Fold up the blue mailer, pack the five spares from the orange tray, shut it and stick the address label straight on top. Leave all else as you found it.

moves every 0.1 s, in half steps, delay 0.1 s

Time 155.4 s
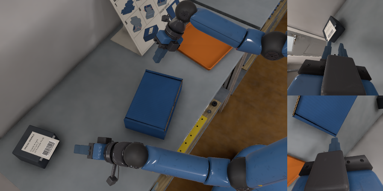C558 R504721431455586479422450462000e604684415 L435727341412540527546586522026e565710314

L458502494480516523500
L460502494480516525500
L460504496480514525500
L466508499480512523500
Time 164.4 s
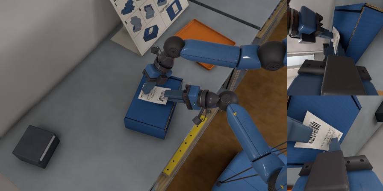C558 R493735404454586479423449462000e598682402 L514732398410530531529595490015e597715306

hold
hold
L511498496
L532492489
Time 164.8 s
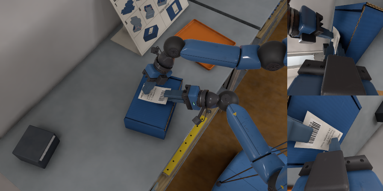C558 R493735404454586479423449462000e598682402 L515732397410530531529595490015e597715305

R502508500 L548484475
R502494500 L557478460
R521486493 L555470446
R553482482 L548462434500500500540
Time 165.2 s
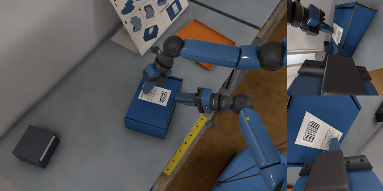C558 R495734403455587478422450462000e600684402 L526727389410531531529595490015e600714293

R557492482 L537456427500500500540
R530508490 L526454421500500500540
R507520497 L516456420500500500540
R498528500 L510456421500500500530
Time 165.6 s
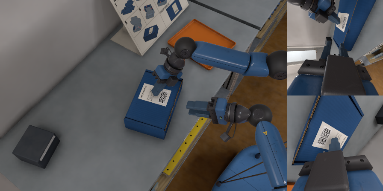C558 R503735401455586479422450462000e607691400 L533717372410531532529595490044e603708276

R498522502 L507468442
R504518501 L504486476
R504508501
R502492500
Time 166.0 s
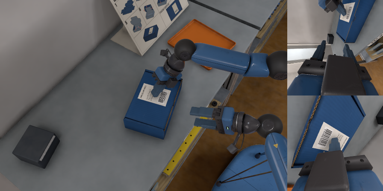C558 R502735401454586479423449462000e608691400 L535713364410531532529595490060e605705269

R523484493
R553480482
R556492480
R530506490
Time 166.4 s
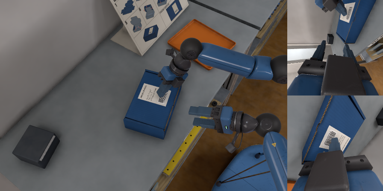C558 R511733398455586479422450462000e615697398 L534713364410531532529595490060e605705269

R507520497
R498528502
R498522502
hold
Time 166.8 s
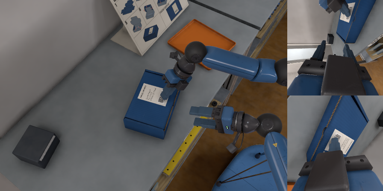C558 R511736398454586478422449462000e616698398 L534713364410531532529595490060e605705269

R502502500
R502484500
R510456512500502500500
R528426530499506506540
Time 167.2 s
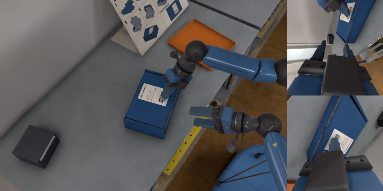C558 R512731399454586479422449463000e616699398 L534713364410531532529595490060e605705269

R550424544496514512540
R563438554493522519540
R568448561492526523540
R569450563492526523538
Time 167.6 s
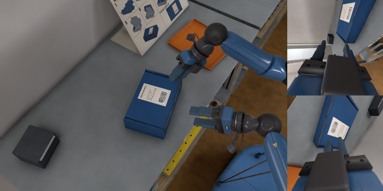C558 R525716410440578483425438477036e629706401 L534713364410531532529595490060e605705269

R569450563493526521500
R568450561494526523500
R550464544495520518500
R523484520
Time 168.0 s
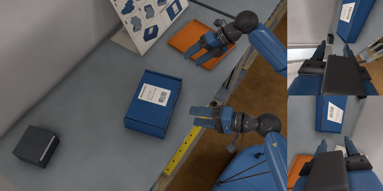C558 R539706423426567492433426493060e643711400 L534713364410531532529595490060e605705269

hold
hold
L498500500
hold
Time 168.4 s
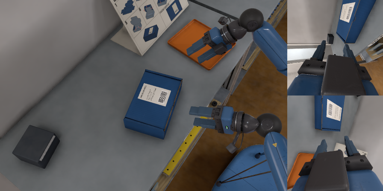C558 R539706423426567492433426493060e643711401 L534713364410531532529595490060e605705269

hold
R502498500
hold
hold
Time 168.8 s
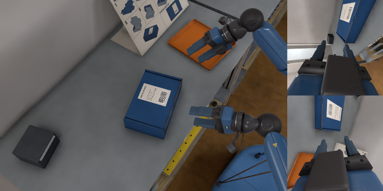C558 R539706423426567492433426493060e643711401 L534713364410531532529595490060e605705269

hold
hold
hold
hold
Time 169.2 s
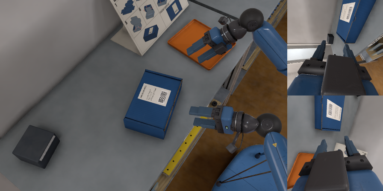C558 R539706423426567492433426493060e643711401 L534713364410531532529595490060e605705269

hold
hold
hold
hold
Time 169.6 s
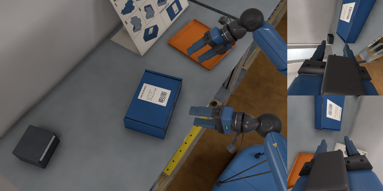C558 R539706423426567492433426493060e643711401 L534713364410531532529595490060e605705269

done
